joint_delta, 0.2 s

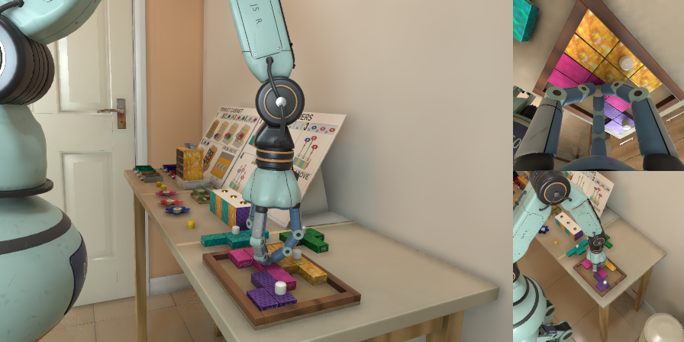R joints 15 29 126 9 19 56, 352 -95 37, -1 2 -100, 17 -98 -3, 9, tips 0 -13 144, 11 6 143, -10 6 144. Torso joints 280. Base. Camera 82 -620 285, 41 89 -18, 91 -41 4

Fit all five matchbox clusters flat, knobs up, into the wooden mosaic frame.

R500501500501499498491t500504498i494496496m507496496 B500500500
